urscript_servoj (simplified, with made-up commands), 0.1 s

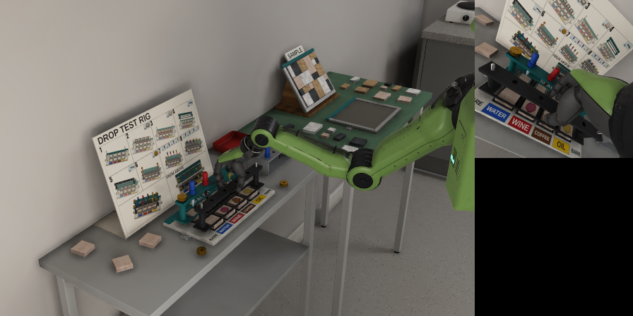R joints 36 15 76 -78 21, 659 -318 82, 0 0 -100, 90 -45 0, 40, tips 15 19 124, 23 75 125, 6 75 125, -10 40 66. Torso joints 769. Base. Camera 442 1161 972, 12 -87 -47, -99 -13 0
servoj([0.6327, 0.2687, 1.3323, -1.3677, 0.3704])
rq_move(147)
set_thumb([0.015, 0.019, 0.124])
set_index([0.023, 0.075, 0.125])
set_middle([0.006, 0.075, 0.125])
set_ring([-0.010, 0.040, 0.066])
set_torso([0.769])
set_base([0.000, 0.000, 0.0000])

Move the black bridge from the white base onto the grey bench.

servoj([0.6319, 0.2695, 1.3335, -1.3678, 0.3704])
rq_move(162)
set_thumb([0.015, 0.023, 0.124])
set_index([0.023, 0.071, 0.125])
set_middle([0.006, 0.071, 0.125])
set_ring([-0.010, 0.041, 0.066])
set_base([0.000, 0.000, 0.0003])
